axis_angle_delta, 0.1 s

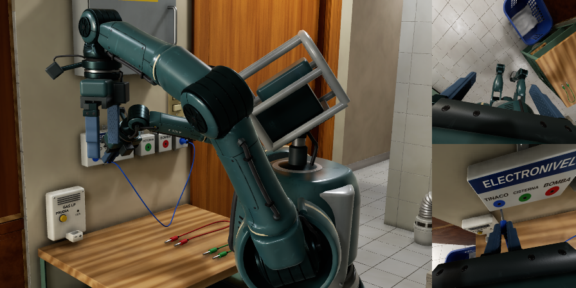R 584 -520 269, 57 -43 -70, -61 -79 -1, 13. L 387 154 468, 0 0 -100, 0 -100 0, 110. Base. Camera 85 1125 690, 10 -97 -21, -99 -10 2

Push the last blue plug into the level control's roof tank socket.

right position: 0.2 -0.1 0.1; gripper: 0.0
base: 0.0 0.0 0.0
